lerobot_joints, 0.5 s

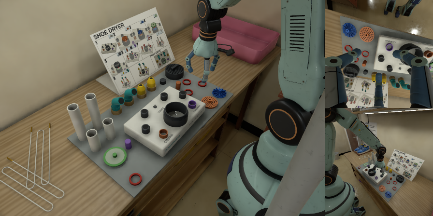R joints 25 10 121 4 43 -99, 352 -161 209, 0 0 -100, 31 95 0, 80, tips 0 -54 147, 39 22 147, -39 22 147. Torso joints 306. Base. Camera 2 531 756, 44 -56 -70, -78 -62 1
{"j1.pos": 24.8, "j2.pos": 10.1, "j3.pos": 121.4, "j4.pos": 3.8, "j5.pos": 43.4, "j6.pos": -99.2, "grip.pos": 56, "thumb_x.pos": 0.0, "thumb_y.pos": -53.9, "thumb_z.pos": 146.8, "index_x.pos": 39.0, "index_y.pos": 22.3, "index_z.pos": 146.9, "middle_x.pos": -39.0, "middle_y.pos": 22.3, "middle_z.pos": 146.9, "t1.pos": 305.6, "forward.pos": 0.0, "left.pos": 0.0, "turn_left.pos": 0.0}

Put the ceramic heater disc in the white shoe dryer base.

{"j1.pos": 32.7, "j2.pos": 23.8, "j3.pos": 123.5, "j4.pos": 6.8, "j5.pos": 27.9, "j6.pos": -101.6, "grip.pos": 32, "thumb_x.pos": 0.0, "thumb_y.pos": -34.1, "thumb_z.pos": 146.8, "index_x.pos": 24.9, "index_y.pos": 14.2, "index_z.pos": 146.9, "middle_x.pos": -24.9, "middle_y.pos": 14.2, "middle_z.pos": 146.9, "t1.pos": 305.6, "forward.pos": 0.0, "left.pos": 0.0, "turn_left.pos": 0.0}
